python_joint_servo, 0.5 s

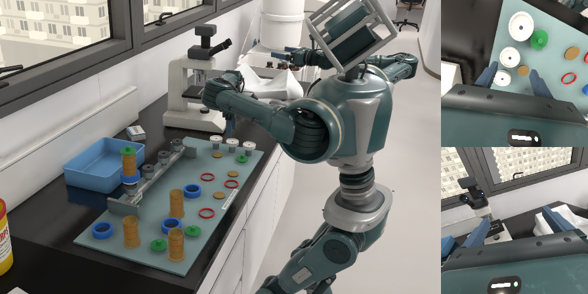R joints 70 103 -69 127 2 -24 -88, 492 -427 1195, 100 1 -1, 1 -100 1, 110. L joints 97 1 -102 71 -79 81 -89, 484 -56 960, -1 -1 -100, -39 92 -1, 67. Torso joints 404. Base. Camera -373 1225 1662, 51 -73 -45, -81 -59 3
right.servo_j([1.224, 1.800, -1.206, 2.216, 0.041, -0.423, -1.534])
right.gripper.move(0.110)
left.servo_j([1.690, 0.019, -1.783, 1.243, -1.376, 1.407, -1.547])
left.gripper.move(0.067)
torso.move(0.404)
base.move(0.000, 0.000, 0.000)

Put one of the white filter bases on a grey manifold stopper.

right.servo_j([1.225, 1.800, -1.208, 2.215, 0.039, -0.421, -1.533])
left.servo_j([1.667, -0.021, -1.791, 1.206, -1.388, 1.390, -1.541])
